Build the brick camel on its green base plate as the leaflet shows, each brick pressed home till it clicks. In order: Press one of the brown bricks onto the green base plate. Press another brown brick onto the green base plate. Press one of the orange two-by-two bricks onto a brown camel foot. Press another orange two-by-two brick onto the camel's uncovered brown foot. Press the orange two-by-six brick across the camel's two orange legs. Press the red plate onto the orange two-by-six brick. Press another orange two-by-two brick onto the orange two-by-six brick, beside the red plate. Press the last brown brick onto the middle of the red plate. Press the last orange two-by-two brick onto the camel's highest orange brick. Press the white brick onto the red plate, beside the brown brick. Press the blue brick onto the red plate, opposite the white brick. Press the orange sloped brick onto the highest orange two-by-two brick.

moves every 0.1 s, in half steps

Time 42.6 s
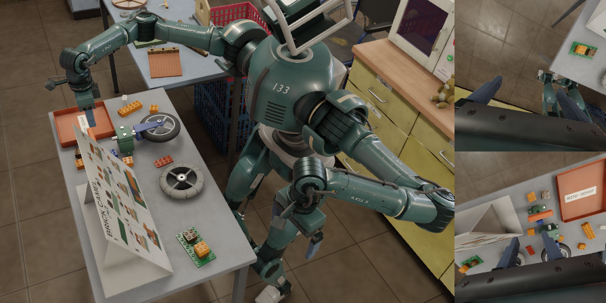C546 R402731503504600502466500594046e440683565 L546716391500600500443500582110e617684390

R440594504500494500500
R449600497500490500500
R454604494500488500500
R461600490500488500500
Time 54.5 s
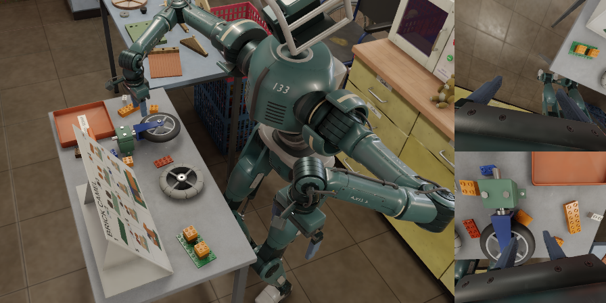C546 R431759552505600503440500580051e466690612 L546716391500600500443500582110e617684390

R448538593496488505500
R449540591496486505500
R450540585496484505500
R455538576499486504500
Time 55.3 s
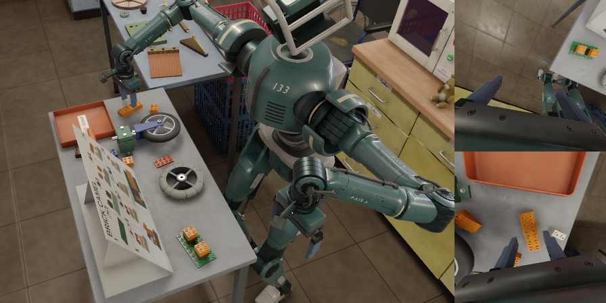C546 R417772577500600500429500571051e474690618 L546716391500600500443500582110e617684390

hold
hold
R496508501
R495520503500502500500
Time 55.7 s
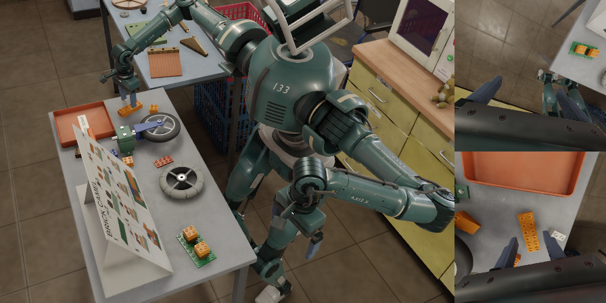C546 R416773577500600500430500571051e474690618 L546716391500600500443500582110e617684390

R497530501
R500534500
R500528500
R500518500
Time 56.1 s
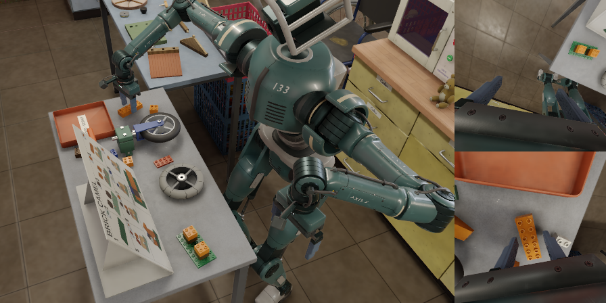C546 R416779577500600500430500571051e471690616 L546716391500600500443500582110e617684390

R500510500
hold
hold
R500500500500500500469
hold
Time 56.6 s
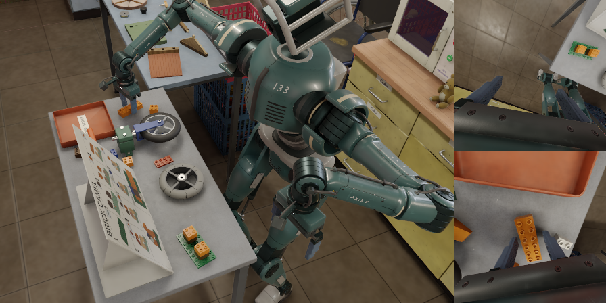C546 R416780577500600500430500571050e471691616 L546716391500600500443500582110e617684390

hold
hold
hold
hold
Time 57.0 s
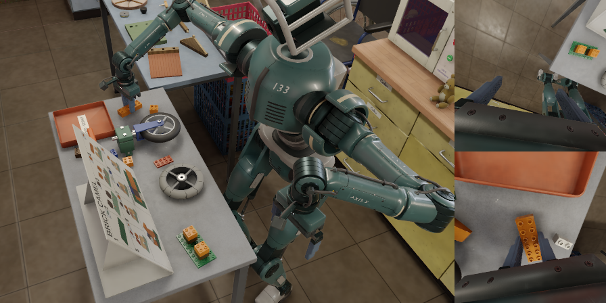C546 R416780577500600500430500571030e471691616 L546716391500600500443500582110e617684390

hold
hold
R503484497500498500500
R506466487500496500500
R517448466500490500500
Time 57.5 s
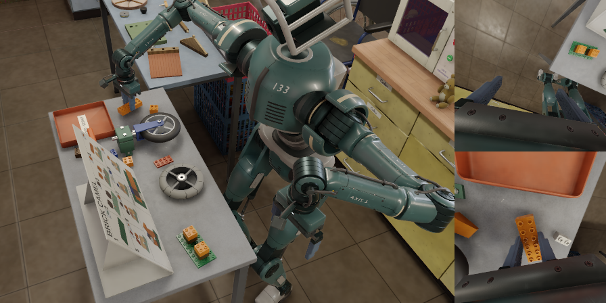C546 R417775575500600500429500570030e472690616 L546716391500600500443500582110e617684390

R528438444500484500500
R535436427500480500500
R540440420501478498500
R541446414501476498500
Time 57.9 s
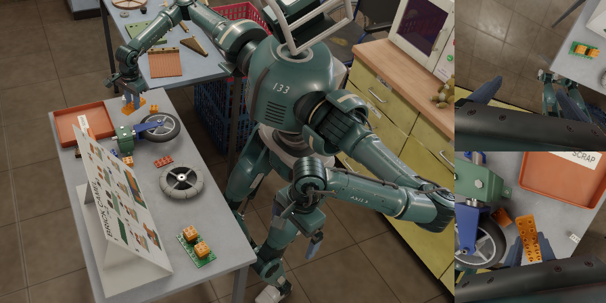C546 R425762560500600500419500558030e472689616 L546716391500600500443500582110e617684390

R542452413500476500500
R544458407498476499500
R543466402498476499500
R542474400499476497500
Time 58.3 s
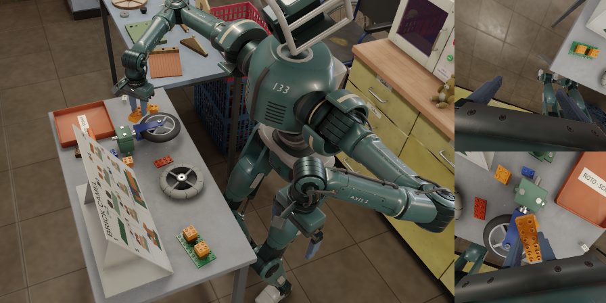C546 R434754540500600500410500543030e464691610 L546716391500600500443500582110e617684390

R541480402501476498500e439502439
R544486400500476500500e438496428
R542488398498476499500
R544492399498476499500
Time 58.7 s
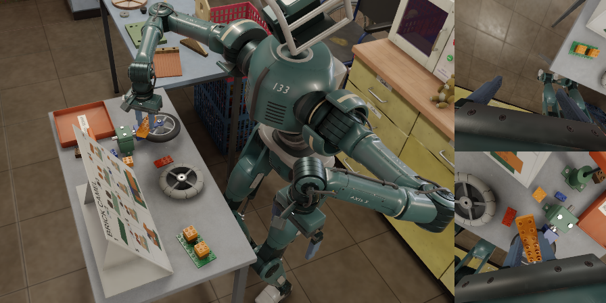C546 R443750518500600500403500526030e451691595 L546716391500600500443500582110e617684390

R544496399498476499500
R544498400500474500500
R544500399500474500500
R546502399498474499500
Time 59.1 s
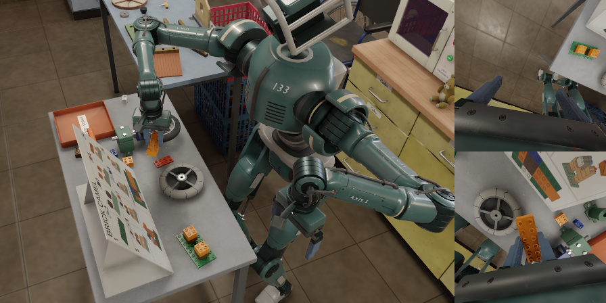C546 R452750497500600501400500507030e441692574 L546716391500600500443500582110e617684390

R546504399498474499500e480500391
R546506399498472499500
R548508400500472500500
R547512402498472499500
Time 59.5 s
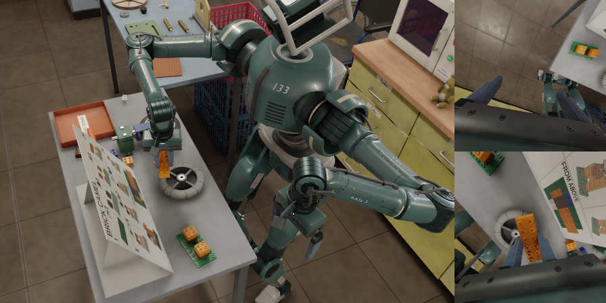C546 R462752476500600501401500487030e439693550 L546716391500600500443500582110e617684390

R547514402498474499500
R547518402498474499500
R549520402500474500500
R547520404499476502500
